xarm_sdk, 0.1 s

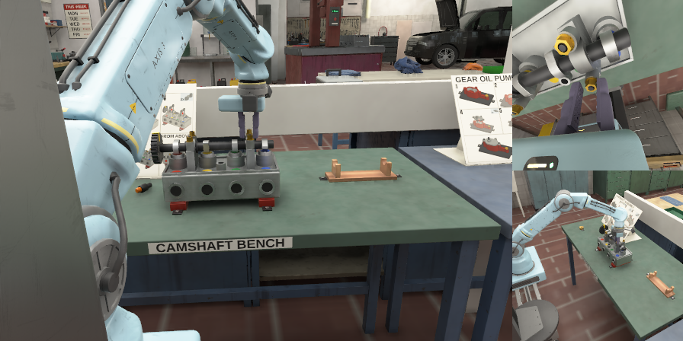R 661 -202 176, 0 0 -100, -20 -98 0, 20. Base. Camera -208 -170 395, 94 -4 -34, -5 -100 -2
arm.set_servo_cartesian([661.4, -201.6, 176.4, -179.9, 0.2, -11.7])
arm.set_gripper_position(237)
base.move(0.0, 0.0, 0.0)

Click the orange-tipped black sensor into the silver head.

arm.set_servo_cartesian([661.8, -195.3, 198.9, -180.5, -0.8, -6.5])
arm.set_gripper_position(336)
base.move(0.0, 0.1, 0.0)
